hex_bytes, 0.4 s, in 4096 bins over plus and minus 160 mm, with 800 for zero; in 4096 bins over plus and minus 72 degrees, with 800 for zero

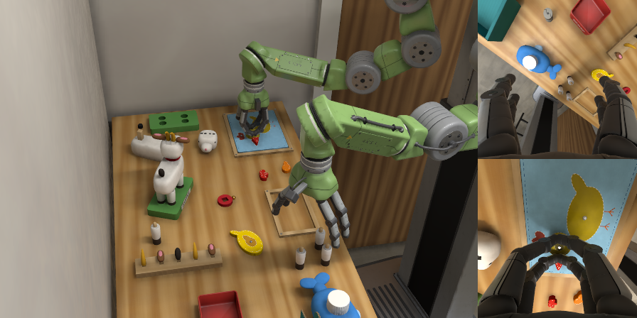R 44 1078 1527, -2 100 0, 96 2 26, 0, tips 18 -4 145, 18 4 145, -18 4 145, -18 -4 145. L 150 865 896, 0 100 0, -77 0 64, 126, tips 18 74 147, 18 -74 147, -18 -74 147, -18 74 147. Base. Camera 1115, 0 62 79, 100 0 0

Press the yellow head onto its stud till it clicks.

8137E1713800800800CA07FF502931800B8C9E5800B7D9D98004769E1807813806800800800000800800800800800800800800800800800800800800800
